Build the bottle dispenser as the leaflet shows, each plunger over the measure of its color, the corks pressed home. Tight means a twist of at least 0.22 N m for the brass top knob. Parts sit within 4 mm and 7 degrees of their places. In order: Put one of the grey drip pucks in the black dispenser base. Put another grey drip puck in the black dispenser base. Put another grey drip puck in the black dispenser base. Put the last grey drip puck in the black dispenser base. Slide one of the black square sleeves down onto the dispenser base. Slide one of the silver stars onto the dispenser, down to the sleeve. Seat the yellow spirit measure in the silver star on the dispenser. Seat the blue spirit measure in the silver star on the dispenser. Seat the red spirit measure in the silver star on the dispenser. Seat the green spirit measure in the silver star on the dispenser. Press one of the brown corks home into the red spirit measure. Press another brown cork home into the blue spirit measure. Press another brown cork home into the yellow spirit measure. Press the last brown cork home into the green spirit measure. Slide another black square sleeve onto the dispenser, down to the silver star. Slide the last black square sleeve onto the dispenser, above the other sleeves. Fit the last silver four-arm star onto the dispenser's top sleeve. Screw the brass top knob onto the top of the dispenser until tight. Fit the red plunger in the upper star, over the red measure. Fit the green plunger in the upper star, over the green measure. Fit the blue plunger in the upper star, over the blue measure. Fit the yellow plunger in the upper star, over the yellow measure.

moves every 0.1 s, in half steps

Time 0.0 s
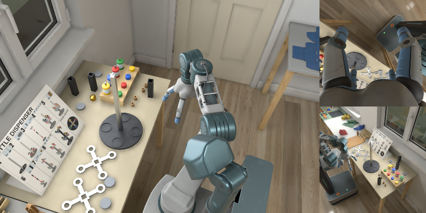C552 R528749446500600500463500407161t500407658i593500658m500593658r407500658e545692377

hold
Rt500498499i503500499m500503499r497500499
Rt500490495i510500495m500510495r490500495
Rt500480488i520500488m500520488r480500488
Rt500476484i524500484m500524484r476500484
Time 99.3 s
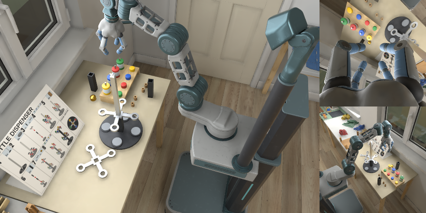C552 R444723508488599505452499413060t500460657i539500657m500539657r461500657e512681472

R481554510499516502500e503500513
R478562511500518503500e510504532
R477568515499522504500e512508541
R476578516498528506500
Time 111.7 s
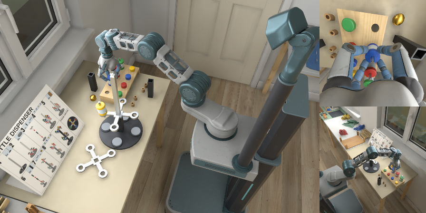C552 R432797534500600501442499582040t500471658i529500658m500530658r470500658e490710497

Rt500510495i486500493m500486494r514500494
Rt500518492i474500487m500474488r525500488
R500502500t500520491i471500485m500471485r529500486
Rt500522489i468500482m500467481r532500482
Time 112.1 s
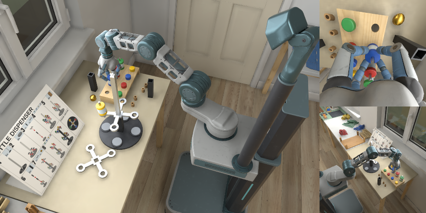C552 R432797534500600501442499582037t500473657i527500657m500528657r471500657e490710497

Rt500522489i468500482m500467481r533500482
Rr532500482
R500498500t500523489i467500481m500466481r533500482
R500484500
R500466500
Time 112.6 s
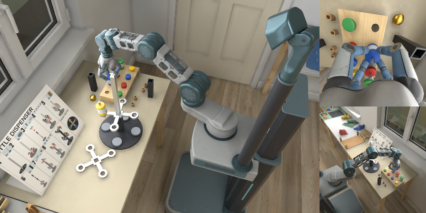C552 R432796534500600500442500582036t500473657i527500657m500528657r472500656e490710497

R500452500
R503450497
R513456485
R527462468
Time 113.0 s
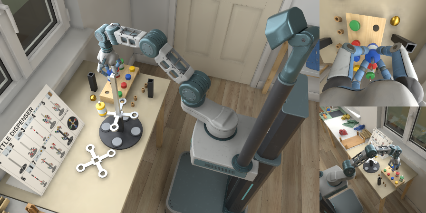C552 R434786532500600501442499582036t500473657i527500657m500528657r472500656e493705495

R543462448e546434473
R556456435e559426463
R564452429498500499500t500522489i468500482m500467481r532500482
R565452424
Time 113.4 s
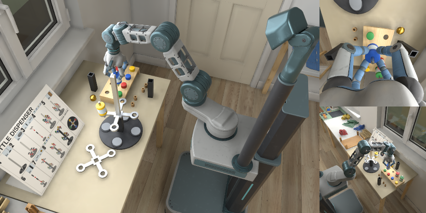C552 R445777518499600501442499581036t500473657i527500657m500528657r472500656e504690487

R565452424
R566452427
R566454427
R565456424
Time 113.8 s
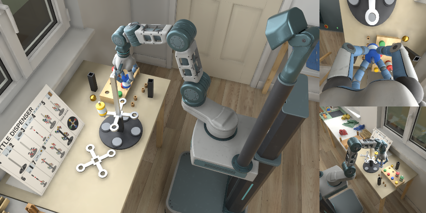C552 R459767502499600501442499581036t500473657i527500657m500528657r472500656e520679476

R565456421
R563458420m499466480r533500481
R553466414498498496500
R539474405
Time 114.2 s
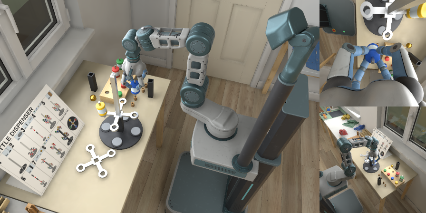C552 R470760487499600501442499581036t500473657i527500657m500528657r472500656e537675465

R520482397
R503490396498500499500
R492496406
R488502420
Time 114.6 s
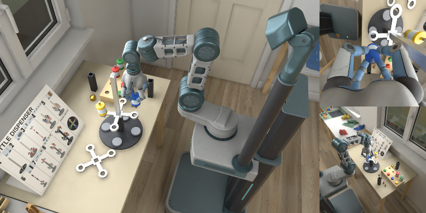C552 R472757464500600501441500581036t500473657i527500657m500528657r472500656e542675458

R490504443
R492504462
R496502483
hold
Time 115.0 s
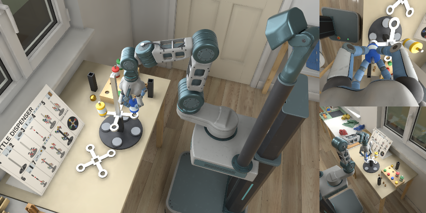C552 R471758457500600500441500581036t500473657i527500657m500528657r472500656e540675456

R500500500
hold
hold
R502510501
R502522501500500503500
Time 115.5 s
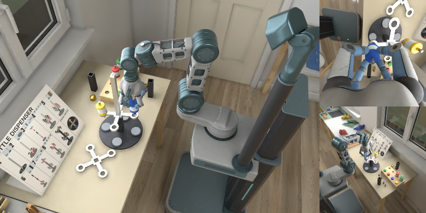C552 R471759457500600500441500581036t500473657i527500657m500528657r472500656e540675456

R500530500
R500532500e491498508
R500534500
R500534500
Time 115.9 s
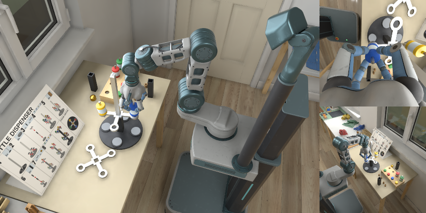C552 R471766457499600500441499581036t500473657i527500657m500528657r472500656e538675457

R500532500
R501528498
R502516501
hold
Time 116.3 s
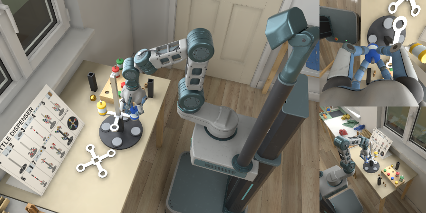C552 R471772457499600500441499581036t500473657i527500657m500528657r472500656e536675457

hold
R500500500t500518492i473500486m499471485r527500486
Rt500507498i489500496m500489496r511500496
Rt500499500i501500500m500501500r499500500
Rt500497500i503500500m500503500r497500500
